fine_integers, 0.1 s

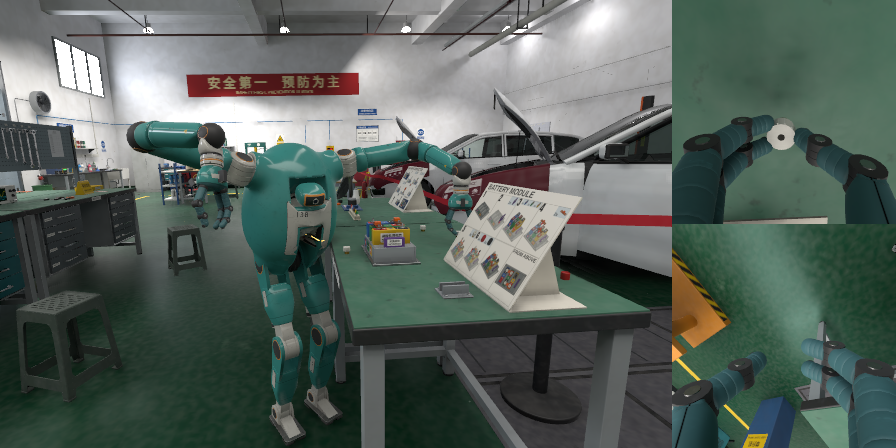R 395 -449 205, 28 -16 -95, -46 84 -28, 31, tips 0 -25 146, 12 24 147, -12 24 147. L 457 485 59, 0 -1 -100, 61 79 -1, 17, tips 0 17 144, 12 -17 146, -12 -17 146. Base. Camera 1357 -710 378, -81 55 -19, 56 82 -3
39535,-44875,20524,-7543,27871,-3358,3142,0,-2486,14561,1152,2376,14659,-1151,2355,14663,45688,48540,5940,-10146,-29722,153,1684,0,1684,14433,1151,-1698,14628,-1152,-1721,14606,0,0,0

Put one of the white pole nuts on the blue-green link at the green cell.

39534,-44873,20515,-7543,27873,-3357,3127,0,-2464,14599,1152,2387,14654,-1152,2437,14660,45699,48532,7398,-10144,-29712,176,240,0,639,14052,1151,-570,14230,-1152,-791,14287,-7,3,-2
